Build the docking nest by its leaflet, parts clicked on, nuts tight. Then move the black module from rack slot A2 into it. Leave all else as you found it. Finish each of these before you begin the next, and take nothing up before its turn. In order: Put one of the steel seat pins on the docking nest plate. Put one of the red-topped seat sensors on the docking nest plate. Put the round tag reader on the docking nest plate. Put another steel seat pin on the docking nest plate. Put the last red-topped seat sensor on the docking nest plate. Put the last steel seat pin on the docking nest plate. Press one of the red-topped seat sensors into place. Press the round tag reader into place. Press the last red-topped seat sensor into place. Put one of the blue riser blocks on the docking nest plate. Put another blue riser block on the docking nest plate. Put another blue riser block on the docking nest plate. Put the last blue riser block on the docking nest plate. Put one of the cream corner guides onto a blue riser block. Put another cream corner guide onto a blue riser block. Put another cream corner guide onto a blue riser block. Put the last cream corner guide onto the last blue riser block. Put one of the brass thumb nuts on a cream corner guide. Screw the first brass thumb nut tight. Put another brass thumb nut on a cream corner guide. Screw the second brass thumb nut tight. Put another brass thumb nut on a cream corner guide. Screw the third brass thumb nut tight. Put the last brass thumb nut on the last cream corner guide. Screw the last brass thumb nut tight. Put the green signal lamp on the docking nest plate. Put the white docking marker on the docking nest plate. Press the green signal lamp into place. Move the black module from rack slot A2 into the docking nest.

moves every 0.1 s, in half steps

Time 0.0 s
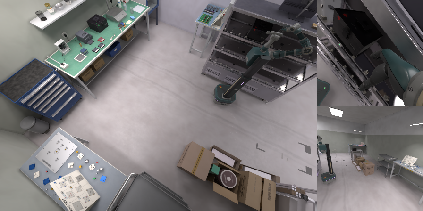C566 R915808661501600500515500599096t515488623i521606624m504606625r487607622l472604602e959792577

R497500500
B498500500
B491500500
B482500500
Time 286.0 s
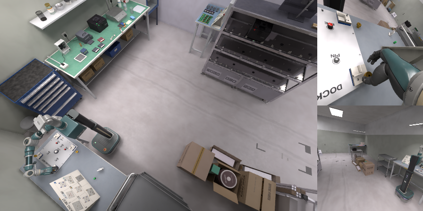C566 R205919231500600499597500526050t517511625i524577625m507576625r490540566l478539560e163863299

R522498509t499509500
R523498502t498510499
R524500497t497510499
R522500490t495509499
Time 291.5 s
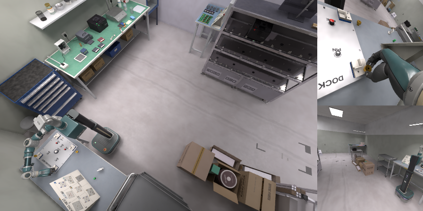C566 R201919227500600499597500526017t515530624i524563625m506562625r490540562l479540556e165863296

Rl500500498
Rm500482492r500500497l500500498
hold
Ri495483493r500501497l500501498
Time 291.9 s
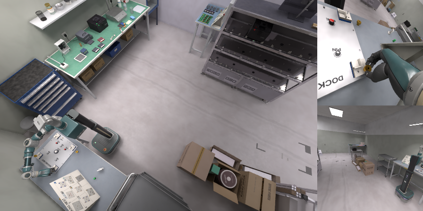C566 R201919226500600499597500526016t515531624i527561625m507562625r490540559l479540554e165863296

R504498501500506500500
R503500503501528501500
R503500503501552501500t505536483m498482491r499501498l500501498
R503500503500574500500e455502556
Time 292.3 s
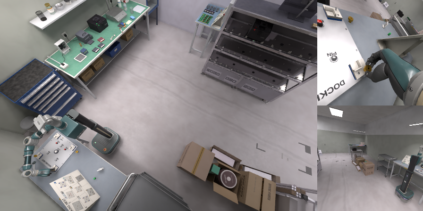C566 R201919227500600500600500508016t514531624i526561625m506562625r490541557l479541552e162864300

R504500501500584500500
R503498500500590500500
R504498498500590500500
R504498498500588500500e467476548
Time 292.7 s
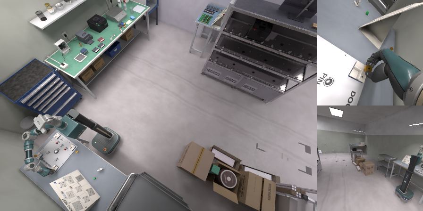C566 R201919227499600500583501444016t512531624i525561625m504562625r490542556l478542551e153862312

R501498499500582500500t508536483i495482493m501481491r500501500
R501498499499568499500
R501498499499552499500
R501498499500530500500t513536483
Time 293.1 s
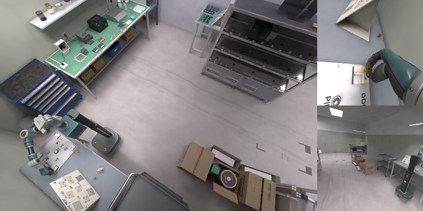C566 R201919227500600499555499416016t509531624i523561625m507563625r490542556l478542551e149858318

hold
Rt516537483
hold
hold
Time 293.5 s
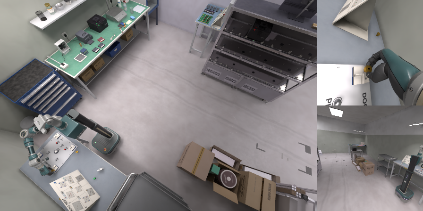C566 R201919227500600500550500414016t509530624i523561625m507562625r490542556l478542551e149858318

R500498500501510501500t516537482m498481490
R500498500501526501500
R501498501501542501500
R501498501501552501500t516538482
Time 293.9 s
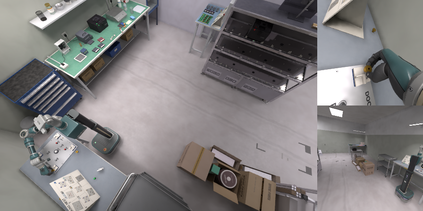C566 R201919227500600500533500406016t510530624i523561625m506562625r490542556l478542551e149858318

R501498501500550500500e503506497
R501498501500540500500
R501498501500526500500t518538481
R501498501500514500500
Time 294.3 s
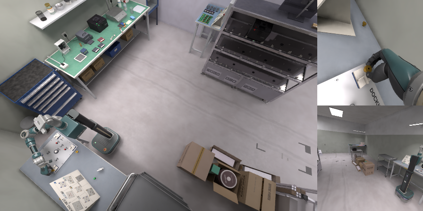C566 R201919227500600500511500401016t510531624i523561625m506562625r490542556l478542551e150860317

hold
hold
R501498501501518501500
R501498501501534501500t520538481i497481492
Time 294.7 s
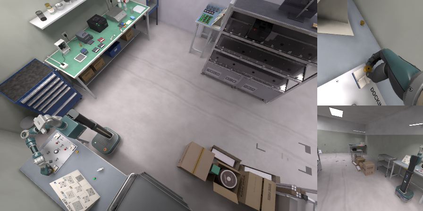C566 R201919227500600500507500400016t510531624i523561625m506562625r490542556l478542551e150860317

R503498503501548501500
R503498503500554500500
R503498503500548500500
R504498501501536501500e513502477
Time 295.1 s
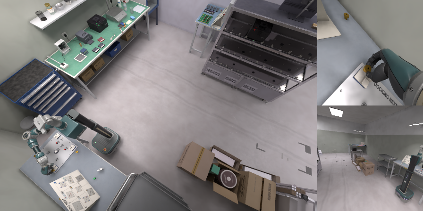C566 R200919227501600499472500404016t510531624i523562625m506562625r490542556l478542551e152864314

R506498503501522501500
hold
hold
Ri497479491m499481490
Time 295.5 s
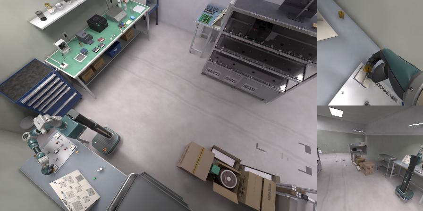C566 R200919227500600499467500406016t509531624i523562625m506562625r490542556l478542551e153863312

hold
R504498501501514501500
R506498500501536501500i495477490m501485492
R506498500501550501500
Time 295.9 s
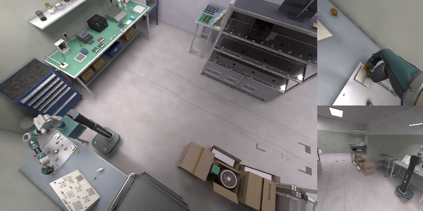C566 R199920227499600500453500412012t511533623i520563625m505556623r490543556l478542551e155864310

R508498500501550499500
R515496498500536500500t507533484i503480493m500493497
hold
R519496490499504499500t506530485i502481493m500496500
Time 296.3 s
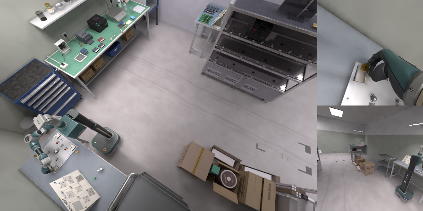C566 R198920228499600501435500424000t512540621i521560625m506549619r490543556l478542551e158867306

hold
Ri498480492m499493497
Rt507528487m499493497
R522496490t506517493i501488495m500501500r500500502l500499501
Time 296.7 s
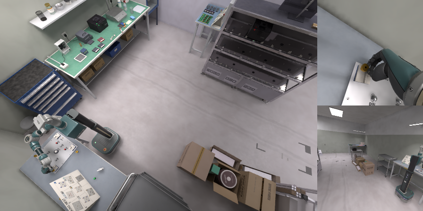C566 R198919228499600501434500425000t510541622i521560625m505549620r490543556l478542551e158867306

Rt505494501i502503499m501516504r500499503l501498506
Rt504478503i503515500m501526505r500498508l501498505
Rt506476503i502515500m501523504r500499505
Rt510477502i501513500l500500502
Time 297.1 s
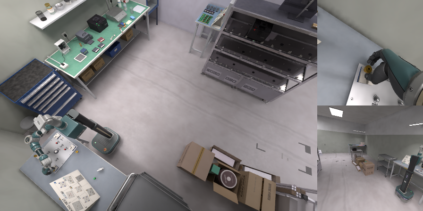C566 R202919226500600500436500423039t514520624i524575625m506574625r490541563l479539556e159867305

Rt504491500i500505500r500500502l500500502
Rt500499500i500501500
Rt499503500i500499500m500501500r500500502l500500502
Rr500500502
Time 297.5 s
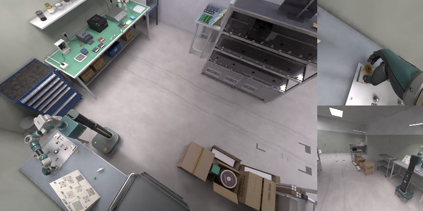C566 R201919227500600500436500423046t515516624i524577625m507576625r490541565l478539558e159867305

hold
R504498501l501500501
R503494503
R500472506500494500500
R494452513500486500500e478470518
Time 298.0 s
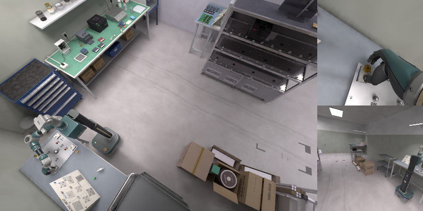C566 R201917227500600500437500423045t515517624i524577625m507576625r490541566l479539560e158866306

R474448541500478500500e455460553
R451462572500472500500
R434480597500470500500
R429492606500472500500
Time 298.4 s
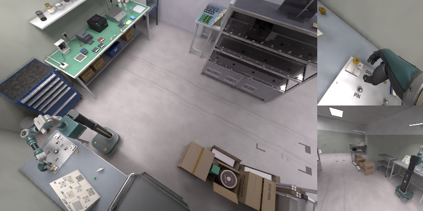C566 R192909240500600500451500413045t515517624i524577625m507576625r490541566l479539560e147860323

R429500609501472501500
R429500609500472500500e473464664
R429500609501472499500
R429500609501472499500
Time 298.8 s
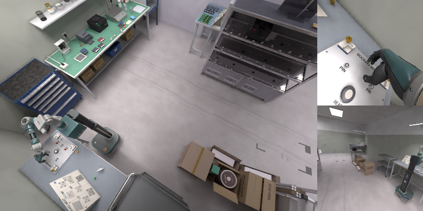C566 R179909259499600500467500406045t515517624i524577625m507576625r490541566l479539560e141853356

R433498601500474500500
R438498593500476500500
R450500576500480500500
R462500557500484500500
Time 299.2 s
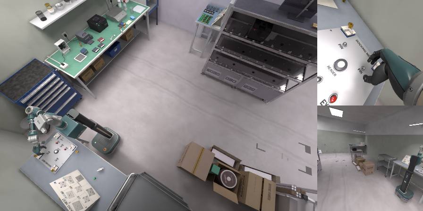C566 R166909279500600500485500401045t515517624i524577625m507576625r490541566l479539560e147847383

R479500532
hold
hold
hold
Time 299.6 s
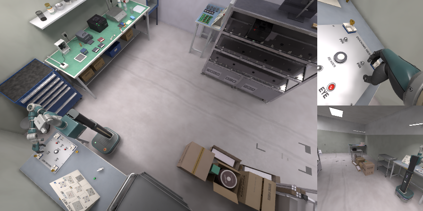C566 R162909285500600500490500401045t515517624i524577625m507576625r490541566l479539560e149845388

B500501503
B501504513
B502508528
R504498498 B503512545
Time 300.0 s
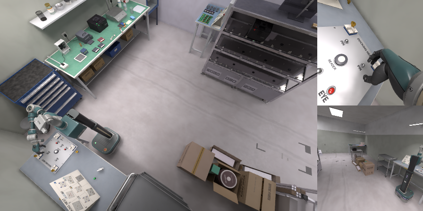C566 R164909281500600500493500400045t515517624i524577625m507576625r490541566l479539560e148845383

B504515558
B505518568
B506520574
B506522578
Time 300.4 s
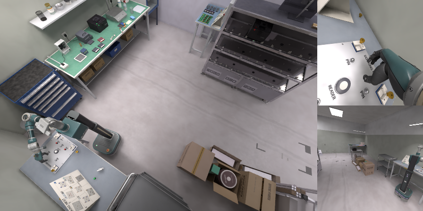C566 R183909258500600500511500401045t515517624i524577625m507576625r490541566l479539560e148845356

B506522578
B505521575
B504518569
B504516559
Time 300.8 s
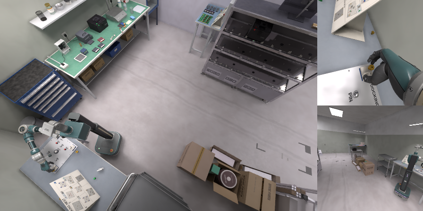C566 R206909237500600500530500405045t515517624i524577625m507576625r490541566l479539560e155845325

B504512547
B503509533
B501504518
hold
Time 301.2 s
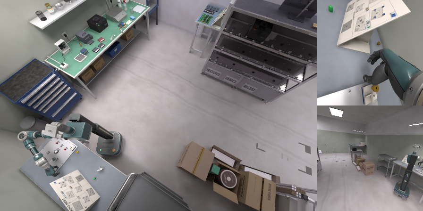C566 R224909227500600500542500409045t515517624i524577625m507576625r490541566l479539560e161845310

hold
hold
hold
hold
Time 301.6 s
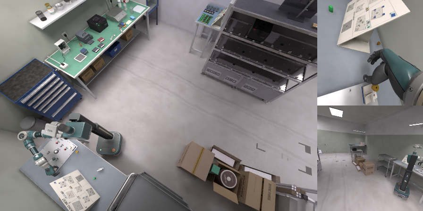C566 R223909227500600500541500409045t515517624i524577625m507576625r490541566l479539560e160845310

hold
hold
R504498498
R515498481500498500500
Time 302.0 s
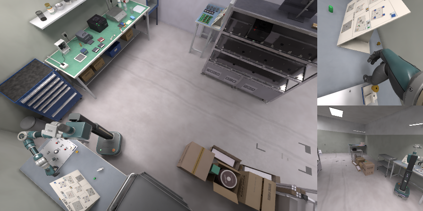C566 R224909227500600500542500409045t515517624i524577625m507576625r490541566l479539560e160845310

R525498458497494500500
R525498434493484502500
R515496417488474505500
R508494408485464508500
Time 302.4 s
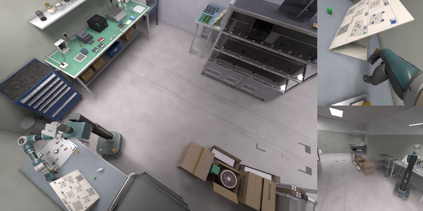C566 R227909212498600494553496416045t515517624i524577625m507576625r490541566l479539560e162848298

R509496403482458508500
R519502401481458510500
R530510401481458510500e536514414
R539512400482458514500e542516414
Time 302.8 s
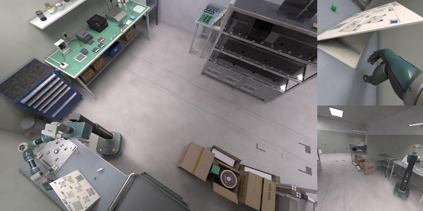C566 R231910191495598482576492436045t515517624i524577625m507576625r490541566l479539560e168852283

R539510400482458514500e551522414
R540512402484458515500e559524413
R537512405482460517500
R532512416484460518500
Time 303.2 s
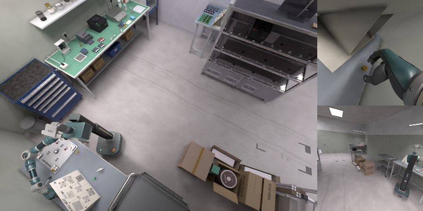C566 R237912172492595471590494458045t515517624i524577625m507576625r490541566l479539560e180856265

R528512433487464518500
R520518451491476510500
R515522465
R508518483
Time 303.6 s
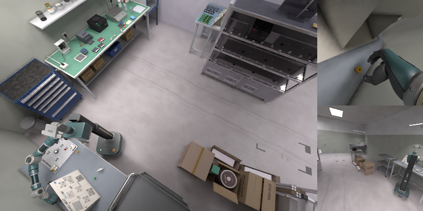C566 R242916160491593464597499475045t515517624i524577625m507576625r490541566l479539560e190860255

R504506496
hold
hold
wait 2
R501498501
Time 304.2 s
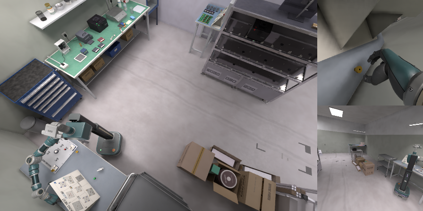C566 R241917159491593464597499474045t515517624i524577625m507576625r490541566l479539560e191860255

hold
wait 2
R500516503
R497536503
R497548503
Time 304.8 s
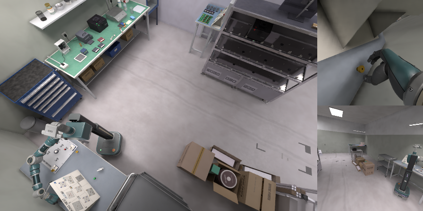C566 R241921159491593464597499474045t515517624i524577625m507576625r490541566l479539560e191862255

R499544504
R500534503
R500526503
R503512503
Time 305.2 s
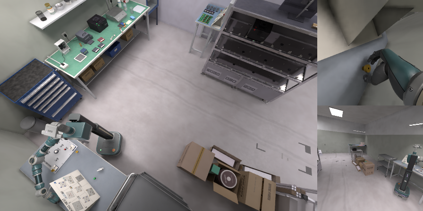C566 R240928159491593464597499474045t515517624i524577625m507576625r490541566l479539560e193866255

hold
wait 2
Rt500503500i500498500m500497500
R501498501t500505500i500496500m500495500
Ri500496500
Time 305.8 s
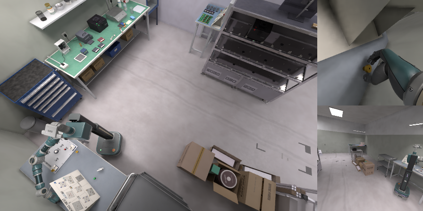C566 R241929159491593464597499474040t515519624i524575625m507574625r490541566l479539560e193867255

Rt500504500i500496500m500495500
Rt500504500i500496500m500495500
Ri500496500m500495500
Rt499504500i500496500m500495500
